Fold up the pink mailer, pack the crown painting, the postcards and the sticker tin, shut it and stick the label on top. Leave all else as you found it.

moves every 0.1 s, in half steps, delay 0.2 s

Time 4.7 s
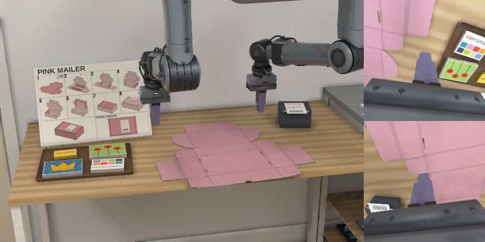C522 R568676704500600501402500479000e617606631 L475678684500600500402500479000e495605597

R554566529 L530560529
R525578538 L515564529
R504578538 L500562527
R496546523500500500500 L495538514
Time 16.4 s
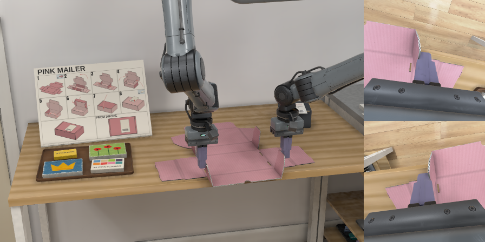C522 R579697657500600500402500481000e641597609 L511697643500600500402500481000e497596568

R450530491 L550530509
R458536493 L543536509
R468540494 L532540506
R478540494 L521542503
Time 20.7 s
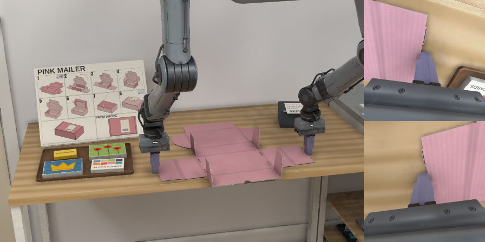C522 R607712691501600500402501480000e635603625 L472712664499600500402499480000e493605593

R489466498 L514468502
R483456495 L519458503
R476454495 L527454505500500497500
R476460495 L527460505
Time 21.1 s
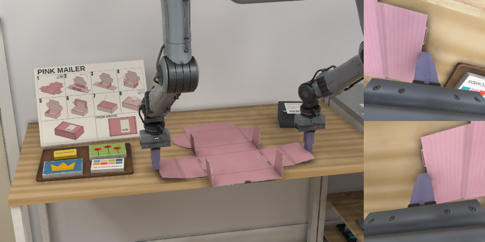C522 R606707691501600500402501480000e635602623 L473707664499600500402499480000e494604590

R503492500 L497494500
R532524506 L467524492
R529522507 L471520493
R513506503 L489506498
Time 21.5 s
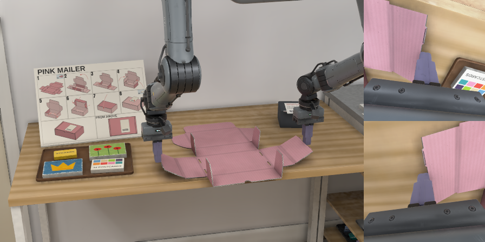C522 R606702690501600500402501480000e635602619 L474702664499600499402499480000e495603587

hold
hold
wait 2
R503522500 L498522499
R504540498 L497540497
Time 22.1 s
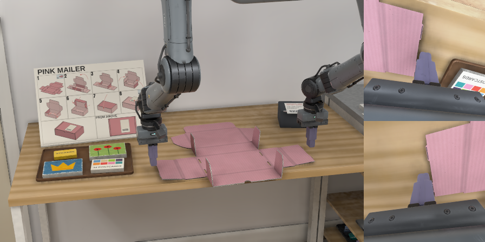C522 R608704691500600500402500480000e636602620 L471704663500600500402500480000e495604589

R503536500 L498536499
R496524499 L503524500
R491512498 L509512502
R486502498 L511502502
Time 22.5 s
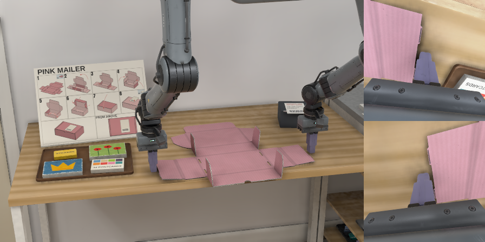C522 R609710691500600500402500480000e635602624 L471710663500600499402500480000e494605592

R483500498 L514502502
R487500499 L513502501
R493504499 L510506501
R493508499 L510508501
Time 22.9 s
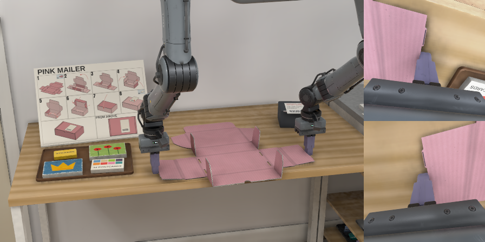C522 R607712690500600500402500480000e634603624 L472712663500600500402500480000e494605592

R493506499
R493504499 L510506501
R493496499 L510498501
R491484498 L511488502
R489470498 L514474502
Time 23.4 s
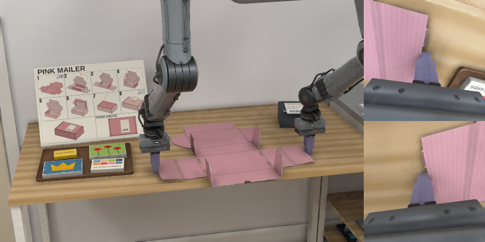C522 R607712690501600500402501480000e634603624 L473712663499600500402499480000e494605592

R484462497 L519468503
R477460496 L526466504
R476466495 L523470504
R506490500 L496488499
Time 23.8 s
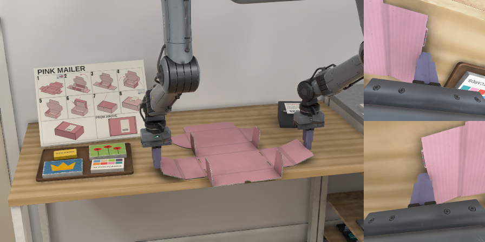C522 R605705690501600500402501480000e635602621 L474706664499600499402499480000e495604590

R534514506 L470508492
R532516506 L474508493
L489502498
L497500500
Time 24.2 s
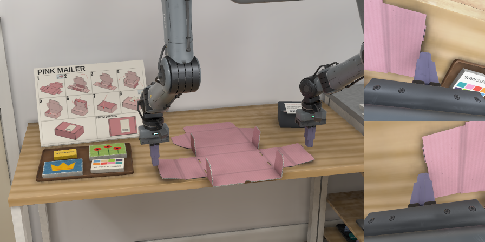C522 R608704691500600500402500480000e635602620 L472704663500600499402500480000e495604588

hold
R500504500 L500504500
R502524501 L498524499
R502542501 L496542499
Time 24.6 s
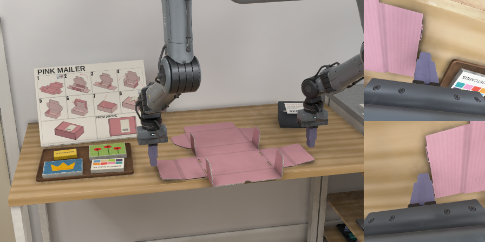C522 R608704691500600500402500480000e635602620 L471704663500600500402500480000e495604589

R493532499 L506532502
R484514497 L516514503
R488504495 L514504502
R494496498 L506498500
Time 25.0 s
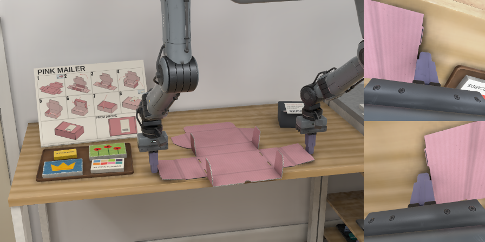C522 R607711691500600500402500480000e635603624 L472711663500600500402500480000e494605592

R489476498 L510476501
R483456495 L519454503
R474448493 L529448504
R467452492 L537454506
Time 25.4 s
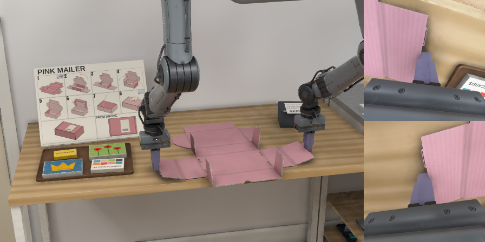C522 R606707690501600500402501480000e634603622 L473707663500600500402499480000e494604591

R457460491 L543460509
R450466491 L550466509
R441474488 L559476512
R437486487 L563488513
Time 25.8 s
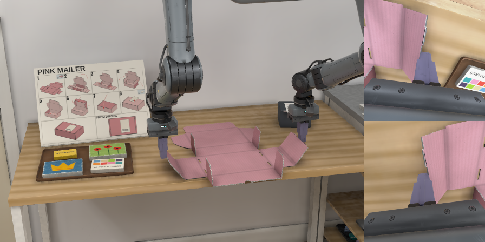C522 R599697689501600500402501480000e634602617 L481697665500600500402499480000e496603585

R438508486 L562508512
R442526487 L559526512
R448534489 L553534509
R455536490 L546536508
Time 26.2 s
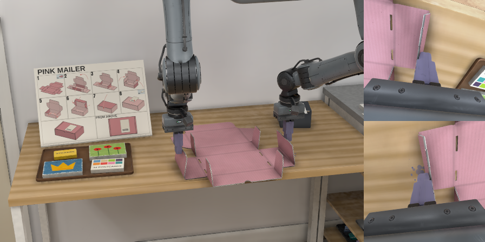C522 R585697686500600500402500480000e632603618 L494697668500600500402500480000e496603585

R467538492 L533538505
R478538494 L521538503500500500500
R487530497 L513532501
R498516499 L503518500
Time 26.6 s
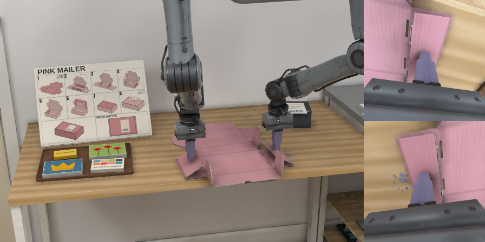C522 R577704685500600500402500480000e628604624 L502703669500600500402500480000e497604591

R523484504 L478484494
R550454509 L450454488
R570456511e538488469 L429456483
R579476516 L422474482
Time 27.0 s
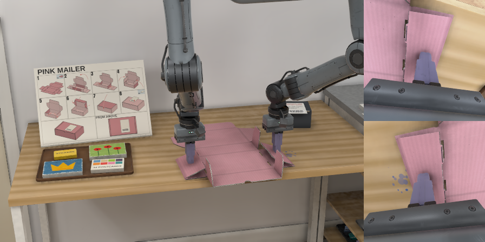C522 R579704685500600500402500480000e627604625 L500704669500600500402500480000e498604592

R573512516 L430510486
R553540512 L445540489
R530532508 L467532495
hold
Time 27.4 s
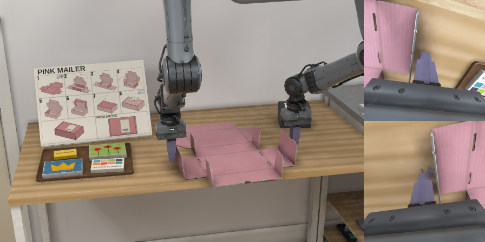C522 R595703688500600500402500480000e633603620 L485703665500600500402500480000e496603587

hold
hold
R481516494 L516516503
R464532490 L532532506
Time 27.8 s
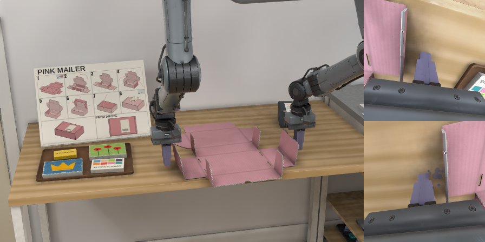C522 R597705689500600500402500480000e634603622 L482705665500600500402500480000e495604589

R470530492 L524530505
R486520498 L514522502
R490512496 L511512502
R487504497 L513502503
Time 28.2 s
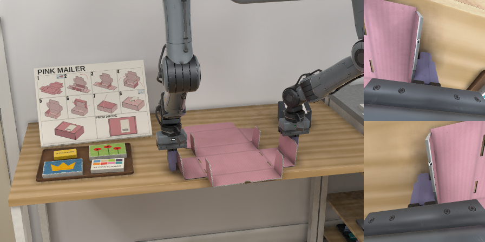C522 R592711687500600500402500480000e631604625 L487711666500600500402500480000e496604592

R484500497 L516502503
R484500497 L513502503
L510502501
L509500502
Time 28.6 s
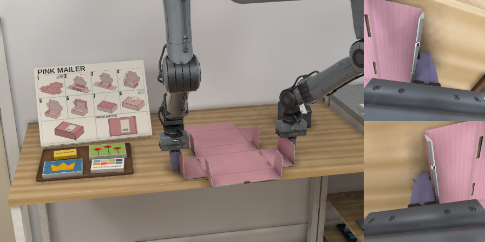C522 R589712686500600500402500480000e630604626 L489712666499600500402499480000e496605593

R500492500 L506494500
R500482500 L504484501
R498472499 L503472500
R496466499 L506464502
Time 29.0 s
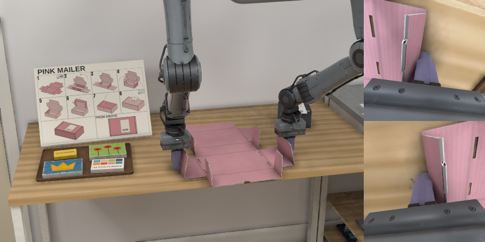C522 R588710686500600500402500480000e630604625 L490711667500600500402500480000e496605592

R487462497 L514460502
R484464497 L516464503
R504490501 L493490499
R529520507 L468520494
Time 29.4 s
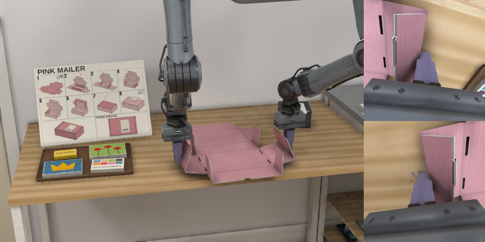C522 R587703686501600500402501480000e631603622 L492703667500600500402500480000e496604588

R526540507 L473542495
R510546504 L491548498
R493534499 L506532502
R480512496 L519510503
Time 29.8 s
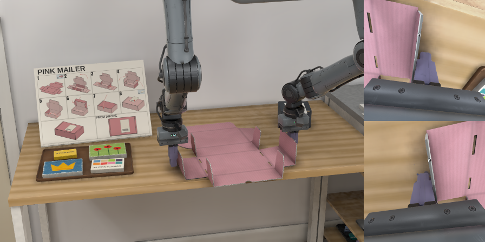C522 R591708687500600500402500480000e632603623 L487708666500600500402500480000e496604590

R480486493 L520486504
R483466495 L519466503
R476456495 L524456505
R464452492 L536454508
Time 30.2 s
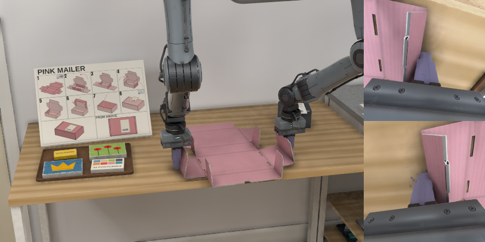C522 R588708686500600500402500480000e630604624 L490708667500600500402500480000e497604591

R450456491 L547456510
R443466490 L559466512
R441480488 L559480512
R457492489 L546492508
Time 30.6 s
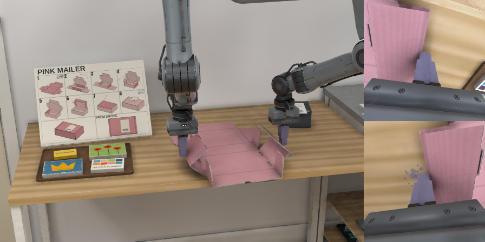C522 R581698685502600500402502480000e630603621 L497698668499600499402498479000e496603587

R510498501 L496500499
R556504512 L447504488
R579504516 L422504482
R575500515 L425502482
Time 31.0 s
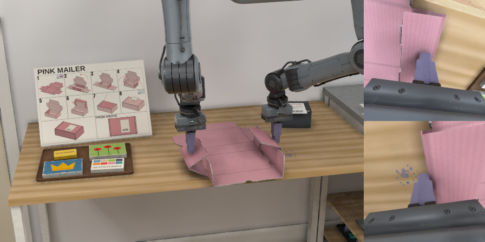C522 R578696684500600500402500480000e629604621 L500696669500600500402499480000e496604588

R546500508 L454500492
R514500505 L484500497
hold
hold
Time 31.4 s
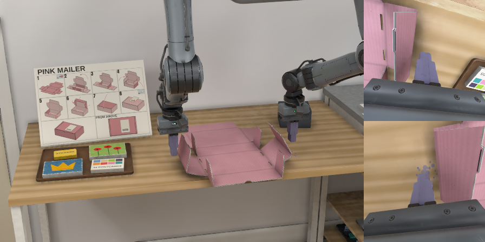C522 R591697687500600500402500480000e632602617 L488697666500600500402500480000e497603585

R505498483504500501524e525492490 L507474504504516498540
R508494464507500501500 L515448508508532494540
R510494455509500502500 L520442504508536494540
R507492458510500504500 L523446504508534494540
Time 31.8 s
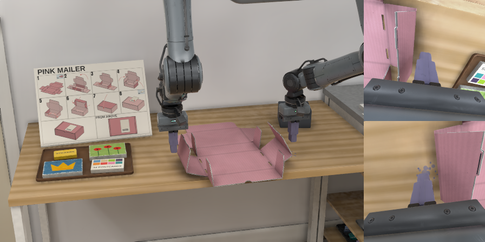C522 R591696684500600502402500480000e634602616 L489692667501600502401502489000e497602583

R507492461510500501500 L532452509508534494540
R509492460510500501500 L545462513508536494540
R509492460509500502500 L555476513511536494540
R509492460509500502500 L560488513509534492534
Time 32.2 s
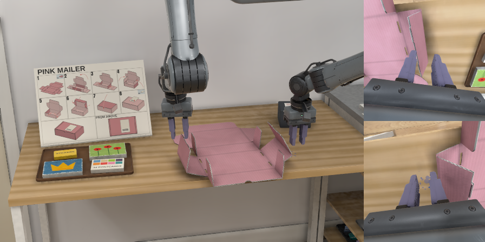C522 R593695676498600509402500480024e644597610 L494682668506600507401506512032e500600578

R506492460510500504500 L562496512508534494500
R505492461511500502500 L561500516510536495500
R499492462510500501500 L560504513508536494500
R495494463509500502500 L562504512508534494500
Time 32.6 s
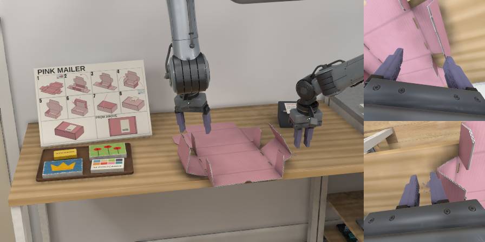C522 R595692666496598517402500480024e652591606 L509678671514598512410508543080e501600578

R493494462509500502500 L562510514509534492500
R490494462510500501500 L559518512509536492500
R481494467510500501500 L557522510508534494500
R473494473509500502500 L553526509508534494500e498508527
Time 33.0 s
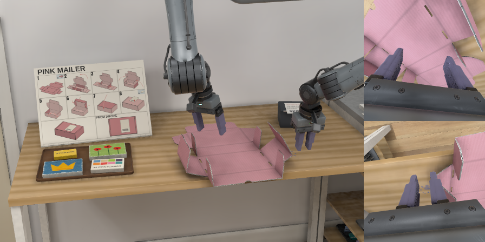C522 R594691657495597524402500480024e657587603 L522680674523597513426509566080e499601581

R466496478510500504500 L550530509508534494500e498508530
R465496480511500502500 L552532511509536492500e494508534
R465500482510500501500 L550534509511536494500e493508539
R467506487509500502500 L549534508510534495500
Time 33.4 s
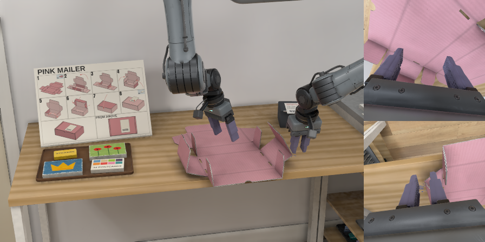C522 R588690652494595530402500480024e654587600 L533686676529595512444507582080e498603587

R470512492509500502500 L549536508508534494500
R474518499510500501500 L546540508508534494500
R475520502509502502500 L546556508507524495500
R477520501509502502500 L542568507503512497500
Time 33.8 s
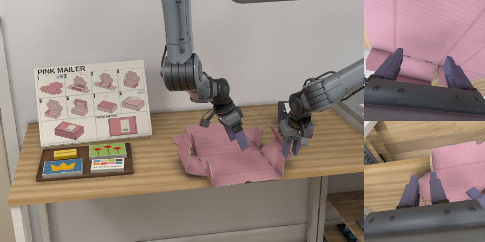C522 R580691649492592538402500480024e648589597 L546695678538592509472502596080e497605597

R487518502 L526554504501506498500
R495514503 L506532502
R499514504 L498520499
R499514504 L500514500
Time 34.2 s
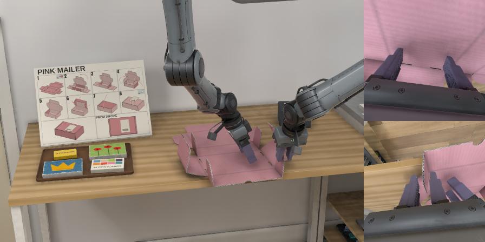C522 R576695650492590543402500481024e642592597 L553706679540591508481500598080e498606609

R499512507 L500512500
R499510507 L500514500
R500506506 L500516500
R502502501
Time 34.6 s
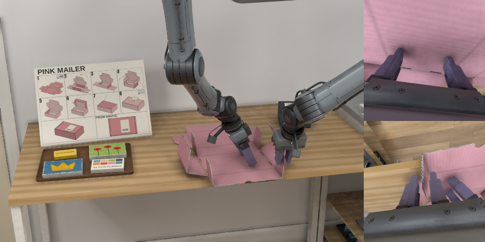C522 R576698651492590543402500481024e640593598 L553709679540591508481500598080e499606611

hold
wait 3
R504498501
hold
hold
